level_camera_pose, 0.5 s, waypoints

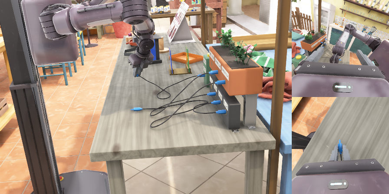R -81 479 1574, -29 85 44, 84 0 55, 13. L -41 107 1617, 15 19 -97, -97 -18 -19, 110. Base. Camera 1342, -3 36 93, 100 8 0
R480620644471585544584500555013 L490527654515519403403482481110 B500500500

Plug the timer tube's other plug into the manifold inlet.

R496619627500590544600500499000 L490527654515519403404481481110
